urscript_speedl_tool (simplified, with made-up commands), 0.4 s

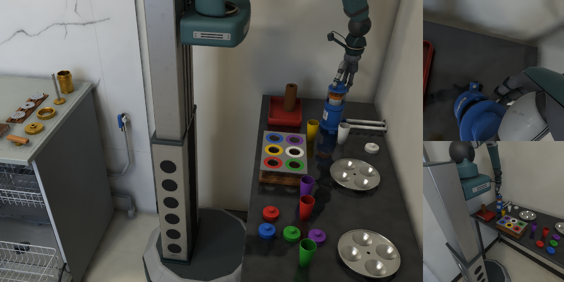R 476 741 1370, -41 80 -43, 56 60 57, 67, tips 15 6 125, 22 88 126, 4 89 125. Camera 1766, 0 58 81, 100 0 0

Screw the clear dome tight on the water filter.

speedl(in_tool([-0.017, -0.004, 0.002, 0.00, 1.26, 1.67]), a=5)
rq_move(116)
set_thumb([0.000, 0.000, 0.000])
set_index([0.000, 0.000, 0.000])
set_middle([0.000, 0.000, 0.000])
